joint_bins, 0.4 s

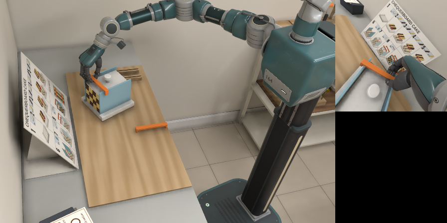R joints 74 71 -85 65 108 -45 -28, 593 -494 167, -1 3 -100, 97 23 0, 11, tips 15 34 125, 24 60 126, 6 60 125, -10 42 57, -22 41 51. Torso joints 762. Base. Camera 975 659 1128, -41 -61 -68, -87 48 10

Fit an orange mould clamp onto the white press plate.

128 128 127 129 126 128 129 27 127 117 131 129 135 130 128 133 129 128 128 128 128 128 128 128 128 128 128
